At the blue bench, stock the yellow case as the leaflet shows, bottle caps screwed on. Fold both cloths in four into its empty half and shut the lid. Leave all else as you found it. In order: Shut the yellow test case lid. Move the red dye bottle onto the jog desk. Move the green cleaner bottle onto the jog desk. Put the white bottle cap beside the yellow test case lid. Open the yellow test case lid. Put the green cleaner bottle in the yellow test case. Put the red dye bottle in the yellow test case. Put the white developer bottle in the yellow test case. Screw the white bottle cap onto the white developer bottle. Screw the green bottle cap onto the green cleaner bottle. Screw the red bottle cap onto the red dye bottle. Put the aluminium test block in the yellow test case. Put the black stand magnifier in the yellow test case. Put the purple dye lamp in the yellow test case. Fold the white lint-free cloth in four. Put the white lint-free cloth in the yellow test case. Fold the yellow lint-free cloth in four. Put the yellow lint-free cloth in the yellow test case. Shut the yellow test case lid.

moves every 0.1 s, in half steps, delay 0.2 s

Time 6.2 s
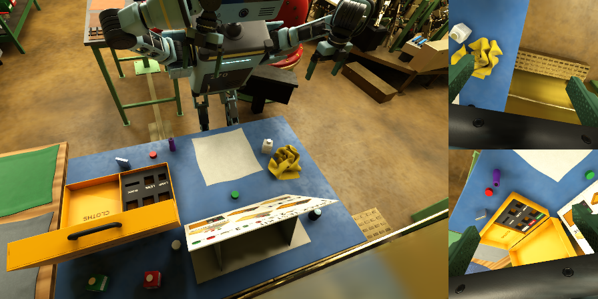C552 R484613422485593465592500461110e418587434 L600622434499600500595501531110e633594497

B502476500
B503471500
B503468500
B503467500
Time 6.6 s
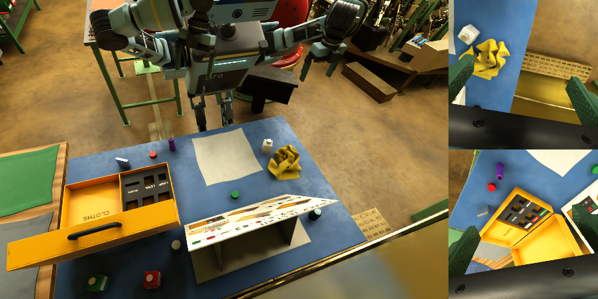C552 R474613418485593465592500461110e409587431 L590622430499600500595501531110e624594493

B503466500
B502465500
B502466500
B503468500
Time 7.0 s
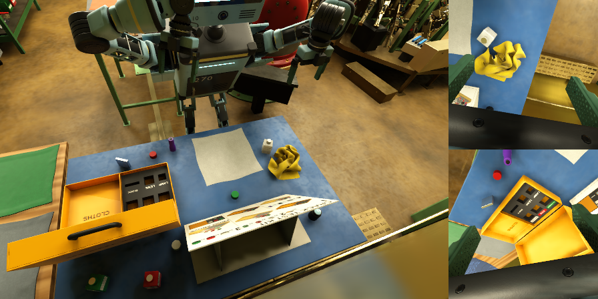C552 R460614412485593465592500461110e395587425 L576622424500600500595500531110e610594487

B503472500
B502476500
B501480500
B501485500
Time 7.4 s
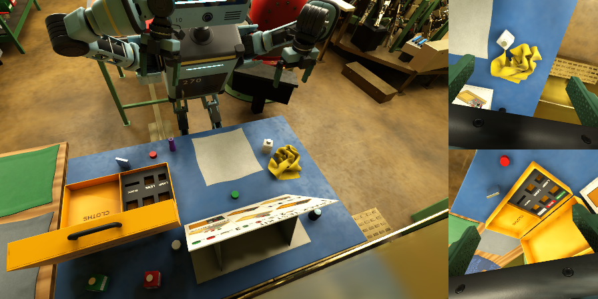C552 R447614406485593465592500461110e383587420 L564622419500600500595500531110e598594482

B501491500
B502497500
B509500499
B523501499
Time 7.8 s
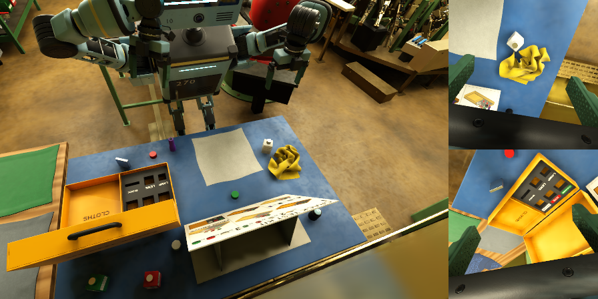C552 R443614405485593465592500461110e379587418 L559622417500600500595500531110e594594480

B538500499
B550499499
B556499499
B556500499
